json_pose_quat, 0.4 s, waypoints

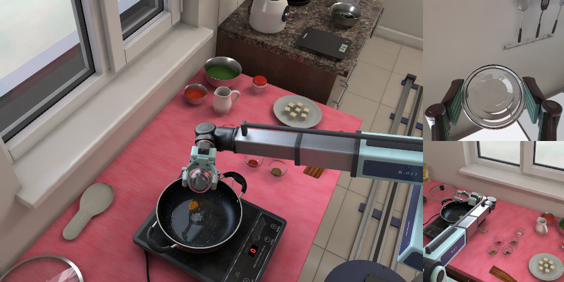R 690 321 253, -38 89 25, -92 -39 0, 65. Camera 415 871 1095, 28 -61 -74, -88 -47 6
{"arm": {"position": [0.690, 0.321, 0.253], "rotation": [0.435, -0.513, 0.338, 0.658], "gripper": 0.065}}

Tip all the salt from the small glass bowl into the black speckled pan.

{"arm": {"position": [0.701, 0.297, 0.261], "rotation": [0.359, -0.633, 0.418, 0.544], "gripper": 0.056}}
